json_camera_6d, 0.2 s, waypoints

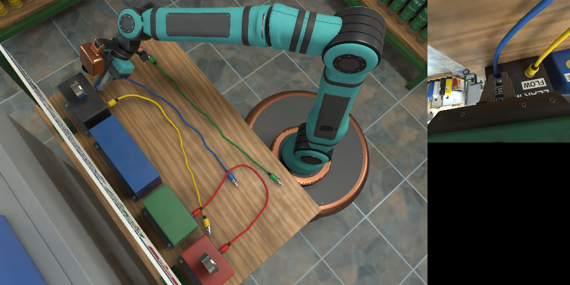R -342 -176 1029, -61 64 47, 63 75 -20, 15. Camera 990, 8 -32 -94
{"arm": {"position": [-0.342, -0.176, 1.029], "rotation": [0.481, -0.175, 0.859, 0.630, 0.751, -0.200], "gripper": 0.015}}

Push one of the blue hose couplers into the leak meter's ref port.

{"arm": {"position": [-0.343, -0.176, 1.030], "rotation": [0.478, -0.180, 0.860, 0.636, 0.745, -0.198], "gripper": 0.038}}
